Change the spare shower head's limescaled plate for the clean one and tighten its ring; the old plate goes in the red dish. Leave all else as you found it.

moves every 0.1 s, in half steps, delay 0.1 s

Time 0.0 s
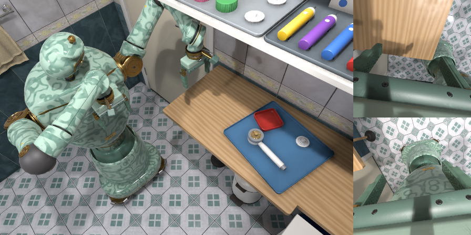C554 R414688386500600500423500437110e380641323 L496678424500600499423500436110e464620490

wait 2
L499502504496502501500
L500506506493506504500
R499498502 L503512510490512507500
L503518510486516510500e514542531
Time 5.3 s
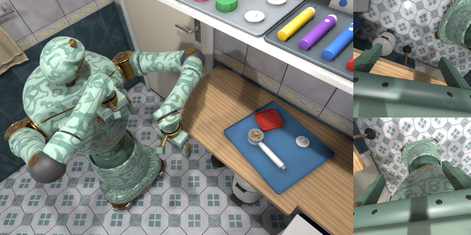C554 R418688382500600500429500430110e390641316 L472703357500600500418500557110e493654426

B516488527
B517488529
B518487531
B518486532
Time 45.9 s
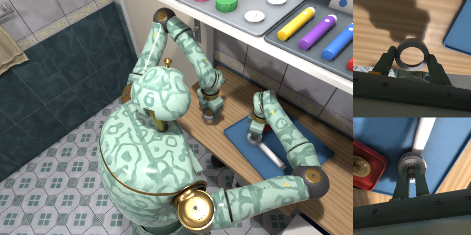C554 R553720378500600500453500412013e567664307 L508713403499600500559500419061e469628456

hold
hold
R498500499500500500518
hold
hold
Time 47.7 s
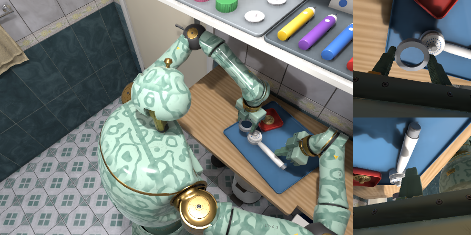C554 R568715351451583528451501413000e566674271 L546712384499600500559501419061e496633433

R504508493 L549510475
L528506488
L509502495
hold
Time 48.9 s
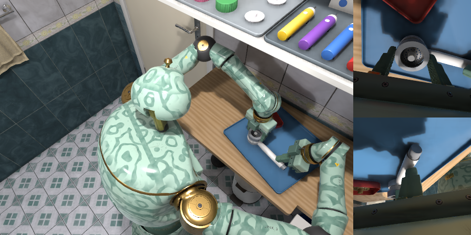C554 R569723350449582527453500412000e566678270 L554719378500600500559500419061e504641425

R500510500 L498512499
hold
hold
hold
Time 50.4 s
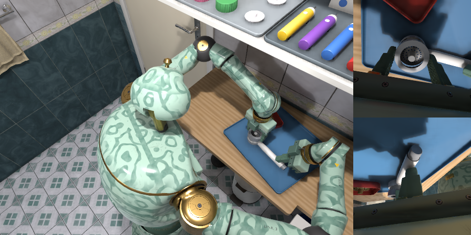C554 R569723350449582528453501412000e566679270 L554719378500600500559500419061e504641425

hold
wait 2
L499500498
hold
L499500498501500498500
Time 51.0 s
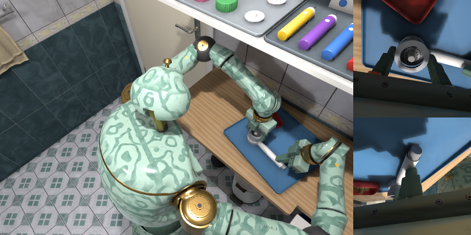C554 R570723350449582528453501412000e566679270 L554719378500600500559500419061e504641425

L500500500503500497500
L500502500505500494500
L500502500506500492500
L500502500506500492500
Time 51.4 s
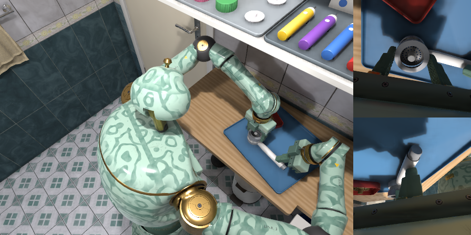C554 R570723350449582528453501412000e566679270 L554720378503600502559500419061e504640424

L500502500506500492500
L500504500507500489500
L498504501507500489500
L498504501
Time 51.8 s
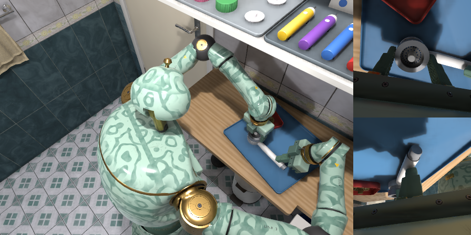C554 R570723350449582528453501412000e566679270 L554720378509599507559500419061e503638423

L500504500
L500504500
L500502500
L500502500502500501500
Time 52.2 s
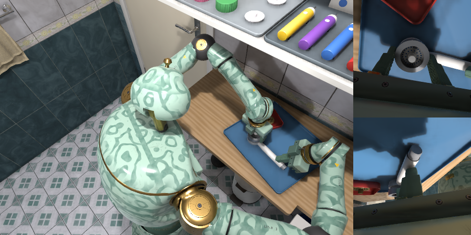C554 R570723350449582528453501412000e566679270 L554721378512599508559500419061e503637423

hold
hold
L500502500501500502511
hold
hold
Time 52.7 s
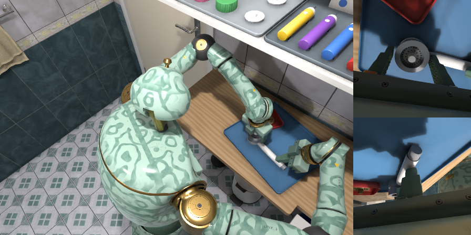C554 R570723350449582528453501412000e566679270 L554721378512599508559500419072e503637423

hold
hold
L500498500497500503500
L500498500494500508500
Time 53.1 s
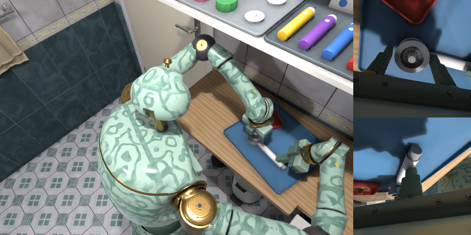C554 R570723350449582528453501412000e566679270 L554721378511599509559500419072e503637422

L500500500491500513500
L500500500489500514500
L500500500491500511500
L500500500494500508500
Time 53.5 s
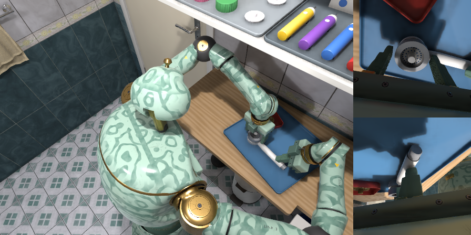C554 R570723350449582528453501412000e566679270 L554721378503600502559500419072e504640424

L502498499497500505500
hold
L500500500
hold
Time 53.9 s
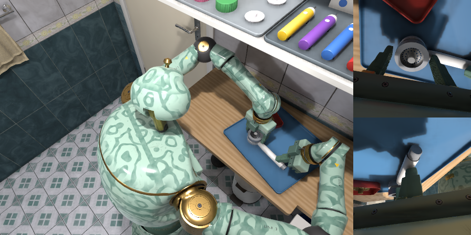C554 R570723350449582528453501412000e566679270 L554721378500600500559500419072e505642425

hold
hold
L500500500500500500478
hold
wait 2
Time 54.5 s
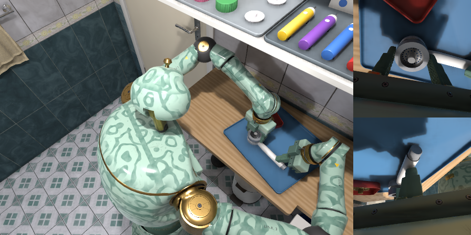C554 R570723350449582528453501412000e566679270 L554721378500600500559500419061e505642425

hold
L500502500
L500502500500518500500
L500502500500548500500
L500502500498578501500
L500502500498600501500
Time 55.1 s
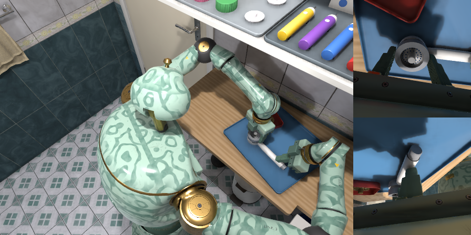C554 R570723350449582528453501412000e566679270 L554721378500600500539500408061e505643426

L500502500498610501500
L500502500498614501500e505540517
L500502500498614501500
L501502502498614501500
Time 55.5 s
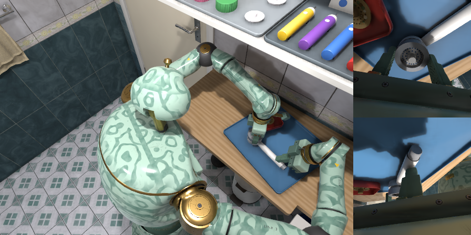C554 R570723350449582528453501412000e566679270 L554721378500600500461500408061e506652430

L501502502498614501500
L501502502498614501500
L501502502500612500500
R498510499 L501502502500612500500
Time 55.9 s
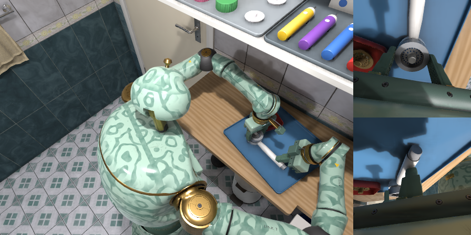C554 R570723350449582528453501412000e566679270 L553721378500600500406500467061e507661433

L502502501500614500500
L502502501500614500500
L501502502500612500500
L500502500500612500500
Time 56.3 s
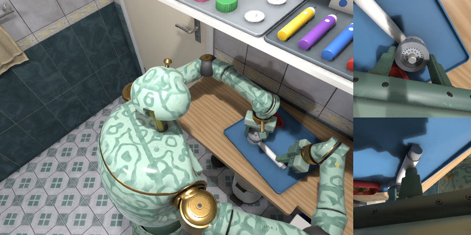C554 R570723350450582528453501412000e566679270 L554721378500600500412500547061e507669433

L500502500501612502500
L502502499501612502500
L502502499501612502500
L501502498502612499500
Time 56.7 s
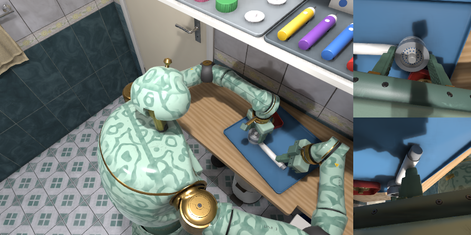C554 R570723350450582528453501412000e566679270 L554722378500600499474500597061e507677433

L501502498500606500500
L501502498500594500500
L501500498500566500500
L501500496499532498500
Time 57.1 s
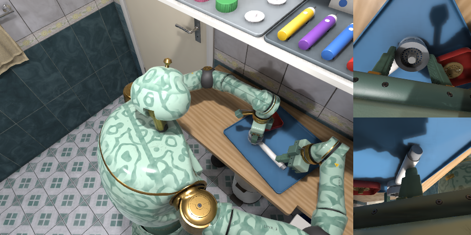C554 R570723350450582528453501412000e566679270 L554722378500600500545500589061e507684431

L501500496500508500511
Le499508496
hold
hold
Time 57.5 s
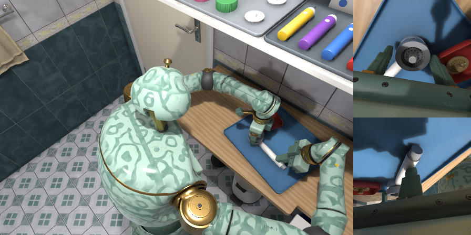C554 R570723350449582528453501412000e566679270 L554722378500600501552500586072e507686430

L500500500500482500500
L499500498500452500500
L500500500500422500500
L498500501500400500500
